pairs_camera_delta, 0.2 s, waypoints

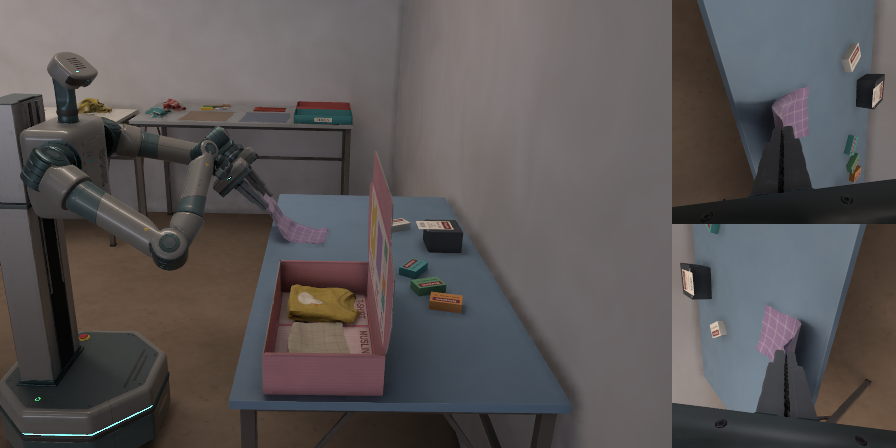R -238 -62 1964, 67 62 41, -73 64 23, 2. L -237 -102 2078, 67 74 9, 74 -64 -23, 2. Base. Camera 752, 3 -94 -34

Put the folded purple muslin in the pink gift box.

R: position x=+1 y=-6 z=-2 rotation rx=+0.1 ry=-0.8 rz=+2.1 grip=-2 | L: position x=+1 y=-6 z=-2 rotation rx=+0.1 ry=-0.8 rz=+1.9 grip=-2
